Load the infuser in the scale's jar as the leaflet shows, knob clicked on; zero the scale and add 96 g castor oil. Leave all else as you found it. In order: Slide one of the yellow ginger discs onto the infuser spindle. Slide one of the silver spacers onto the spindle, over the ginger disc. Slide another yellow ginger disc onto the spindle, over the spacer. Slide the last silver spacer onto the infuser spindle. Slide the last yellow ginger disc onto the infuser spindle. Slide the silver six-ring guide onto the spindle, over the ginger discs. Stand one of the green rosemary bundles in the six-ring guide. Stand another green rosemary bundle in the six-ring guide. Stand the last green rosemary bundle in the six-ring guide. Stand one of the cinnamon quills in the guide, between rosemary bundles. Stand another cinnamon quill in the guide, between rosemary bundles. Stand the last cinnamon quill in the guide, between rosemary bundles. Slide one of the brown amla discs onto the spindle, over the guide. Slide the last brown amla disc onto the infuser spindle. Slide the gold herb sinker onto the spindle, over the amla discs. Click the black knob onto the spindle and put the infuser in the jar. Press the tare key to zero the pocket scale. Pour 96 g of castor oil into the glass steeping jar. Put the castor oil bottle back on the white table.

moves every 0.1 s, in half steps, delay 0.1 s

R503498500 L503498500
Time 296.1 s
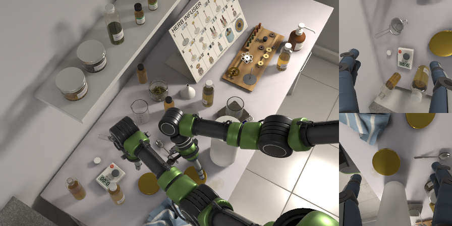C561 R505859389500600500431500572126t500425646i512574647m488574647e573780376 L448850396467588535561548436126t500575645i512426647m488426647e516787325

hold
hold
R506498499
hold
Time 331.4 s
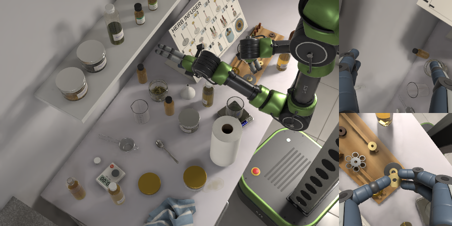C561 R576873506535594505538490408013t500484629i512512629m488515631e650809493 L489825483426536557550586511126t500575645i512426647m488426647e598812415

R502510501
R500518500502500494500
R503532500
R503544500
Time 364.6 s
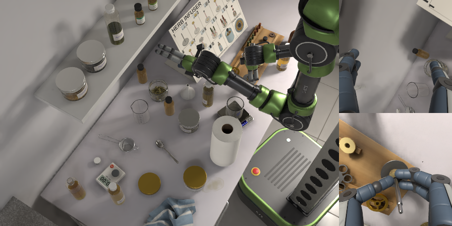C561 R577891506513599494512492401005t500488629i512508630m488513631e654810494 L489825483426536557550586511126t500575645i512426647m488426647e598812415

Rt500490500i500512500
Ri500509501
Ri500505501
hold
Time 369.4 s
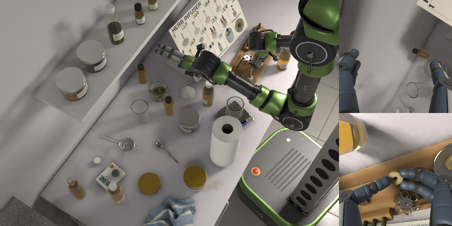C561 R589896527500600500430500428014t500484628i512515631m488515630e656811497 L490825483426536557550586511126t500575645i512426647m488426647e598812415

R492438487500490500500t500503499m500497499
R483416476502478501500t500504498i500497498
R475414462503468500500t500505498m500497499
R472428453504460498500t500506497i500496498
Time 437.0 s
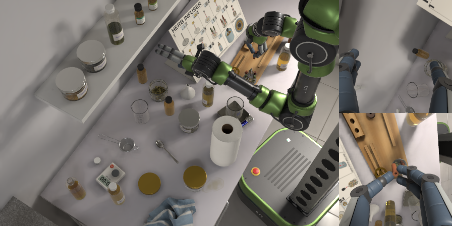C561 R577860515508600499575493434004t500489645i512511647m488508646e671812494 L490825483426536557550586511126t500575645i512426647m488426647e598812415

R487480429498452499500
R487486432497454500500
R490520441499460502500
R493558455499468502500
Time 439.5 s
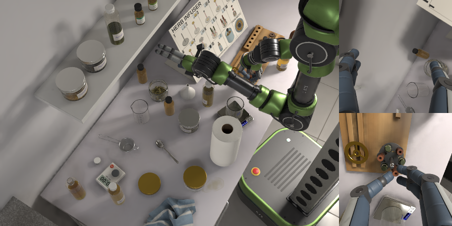C561 R574882499510599505594492468004t500489645i512511647m488508646e670812494 L490825483426536557550586511126t500575645i512426647m488426647e598812415

Ri500499500
Rt500499500i500501500m500501500
Rt500498500i500502500m500503500
Rt500497500i500503500
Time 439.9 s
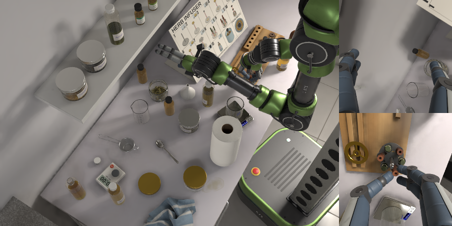C561 R574882499510599505594492468005t500488645i512512647m488509646e670812494 L490825483426536557550586511126t500575645i512426647m488426647e598812415

hold
Rt500499500m500502501
Rm500502501
R501496498m500502501
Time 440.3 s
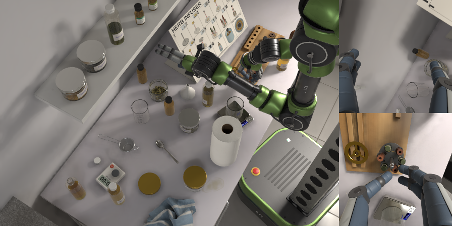C561 R574882499510599505594492468010t500485645i512514647m488512646e670812494 L490825483426536557550586511126t500575645i512426647m488426647e598812415

R501480498m500502500
R501464498
R503466500t500499500i500500499
R503478500
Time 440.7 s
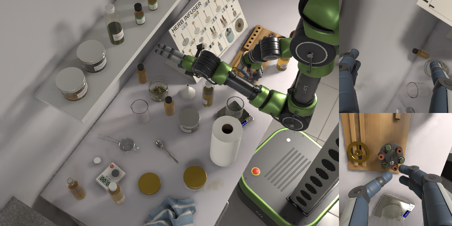C561 R574878499510599505594492468011t500485645i512514647m488514646e671812494 L489825483426536557550586511126t500575645i512426647m488426647e598812415

hold
hold
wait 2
Rt500492503i500509503m500509503
Rt500473506i500527506m500527506
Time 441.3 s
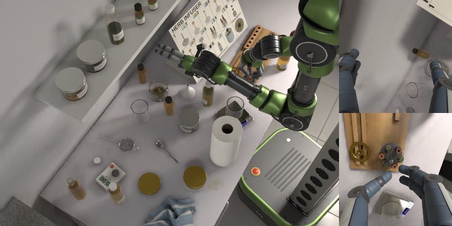C561 R574877499510599505594492468012t500485646i512514646m488514646e671812494 L490825483426536557550586511126t500575645i512426647m488426647e598812415

Rt500457503i500547503m500542503
Rt500451497i500548498m500548498
Ri500534494m500536494
Rt500482495i500517495m500520495
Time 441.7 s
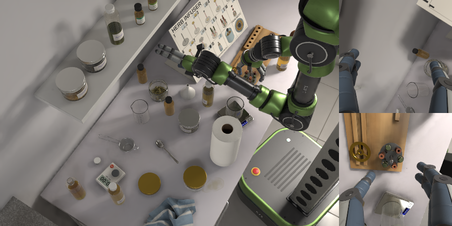C561 R574877499510599505594492468095t500443650i512557652m488554652e671812494 L490825483426536557550586511126t500575645i512426647m488426647e598812415

hold
Ri500503499
R502498501t500503500i500497500m500497500
R506496512500508500500t500512500i500488500m500489500
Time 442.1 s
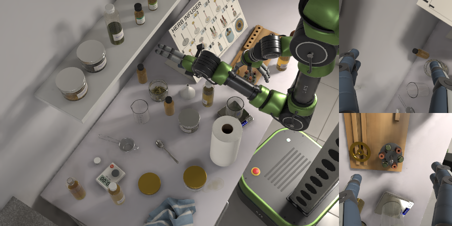C561 R574877499510599505594492468126t500426646i512573647m488573647e671812494 L490825483426536557550586511126t500575645i512426647m488426647e598812415

R508492523500514500500t500512500m500489500
R513496534500522503500t500511499i500490499m500490499
R515500538500524503500t500511499i500490499m500490499
R515506540500526503500t500511500i500489500m500489500
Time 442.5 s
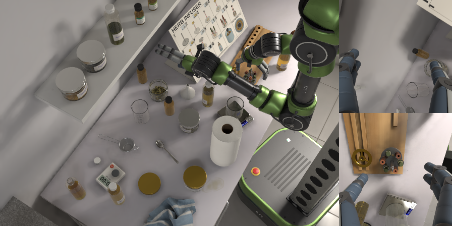C561 R575876503510599504592492461102t500440646i512559647m488560647e671812494 L489825483426536557550586511126t500575645i512426647m488426647e598812415

R515508540500526503500t500512500i500488500m500488500
R515510540500528503500t500513496i500488497m500488498
R515510540502528504500t500512492i500488493m500488494
R515510540502528504500t500514485i500487486m500487487
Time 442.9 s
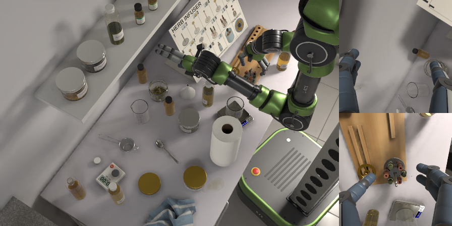C561 R577878509509600502585494447071t500456643i512544645m488545645e673812494 L490825483426536557550586511126t500575645i512426647m488426647e598812415

R515510540502526501500t500512488i500488487m500488486
R516512539502526501500t500511492i500489491m500490490
R516512539500526503500t500510497i500490497m500490496
R516512539500526503500t500506499i500494499m500494499
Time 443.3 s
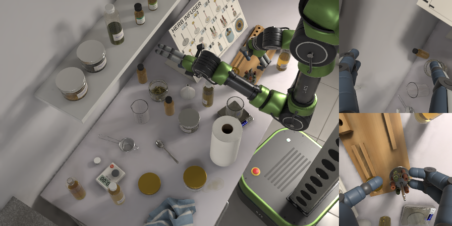C561 R579880516508600502576495435041t500471630i512528631m488529631e673812494 L490825483426536557550586511126t500575645i512426647m488426647e598812415

R515510540500526503500t500505500i500495500m500495500
R515510540500526503500t500501500i500499500m500498500
R515510540502528504500t500502499i500498499m500498499
R515510540503528502500t500502500i500497500m500497500
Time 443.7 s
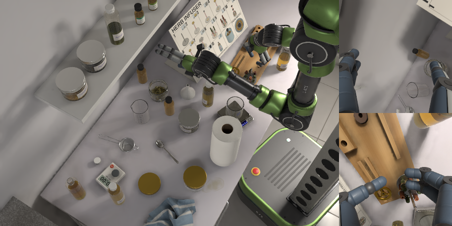C561 R581881523506600500565496424030t500477630i512523631m488524631e673812494 L490825483426536557550586511126t500575645i512426647m488426647e598812415

R515510540502528501500t500502500i500499500m500499500
R515510540502526501500t500502500i500499500m500499500
R515510540500526503500t500501500
R515510540502526504500i500499500m500499500
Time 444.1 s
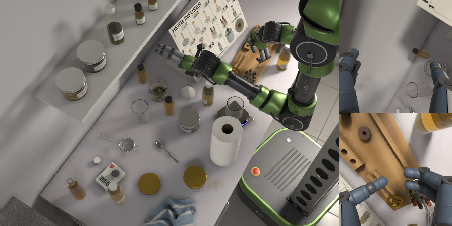C561 R584883530505600500552497415026t500479629i512521630m488522630e673812494 L490825483426536557550586511126t500575645i512426647m488426647e598812415

R515510540502526504500t500499500
R515510540500526503500
R515510540500526503500
R515510540500526503500
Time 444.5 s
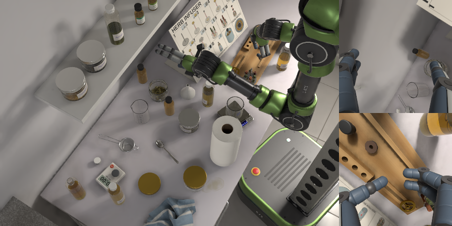C561 R586885536503600500539498408026t500478629i512520630m488521630e672812494 L490825483426536557550586511126t500575645i512426647m488426647e598812415

R515510540500528503500
R516510539502528501500
R516512539502528501500
R516512539502526501500
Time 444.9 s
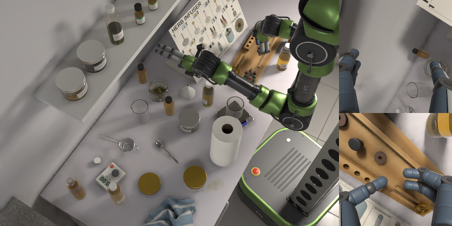C561 R588887543502600499524499403026t500478629i512520630m488521630e670812494 L490825483426536557550586511126t500575645i512426647m488426647e598812415

R514512539502526504500
R513516537500522503500
R512520531500520503500
R509518519
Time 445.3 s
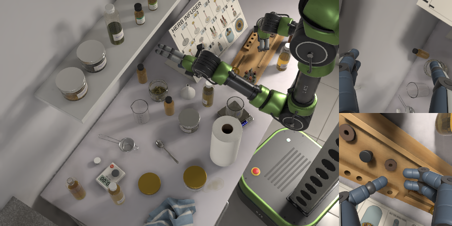C561 R590890549500600499511499401026t500478629i512520630m488521630e668812496 L490825483426536557550586511126t500575645i512426647m488426647e598812415

hold
hold
hold
R501512498
R501526498
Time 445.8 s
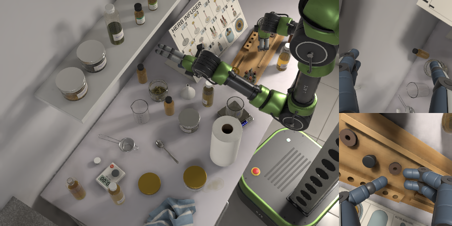C561 R591892551500600499506499400026t500478629i512520630m488521630e666812496 L490825483426536557550586511126t500575645i512426647m488426647e598812415

R501536498
R503534500
R504524498
hold
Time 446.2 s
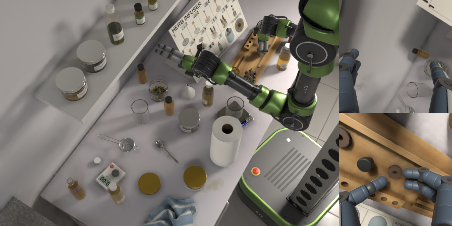C561 R591896551500600499507499400026t500478629i512520630m488521630e665812497 L490825483426536557550586511126t500575645i512426647m488426647e598812415

R501502498502502501500
R501500498
hold
hold
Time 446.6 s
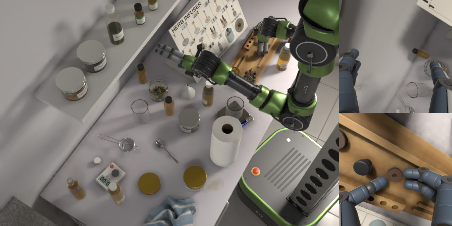C561 R591898551500600500506500400026t500478629i512520630m488521630e665812497 L490825483426536557550586511126t500575645i512426647m488426647e598812415

Rt500501500
Rt500508500i500492500m500492500
Rt500501500i500499500m500499500
Rt500503499i500497499m500497499
hold
